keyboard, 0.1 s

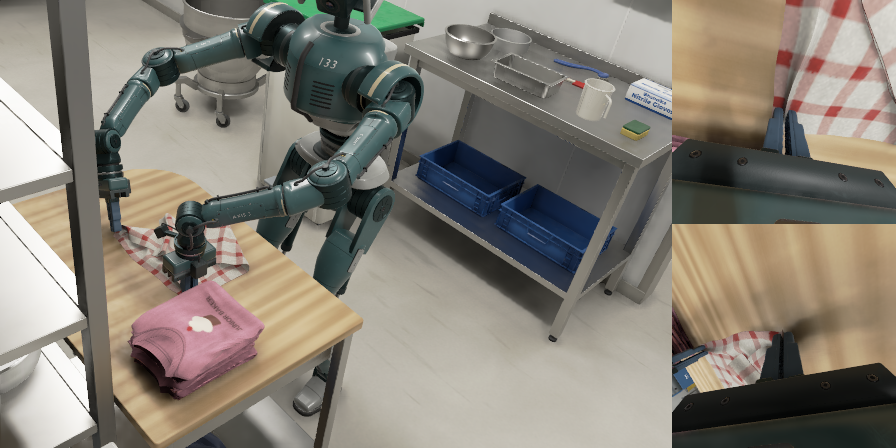R -399 1064 1368, 21 86 -46, -57 49 66, 2. L -185 1078 1174, -1 100 0, 72 0 70, 5. Base. Camera 1892, 8 58 81, 99 -14 0

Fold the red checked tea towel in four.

R> x2 L> z2
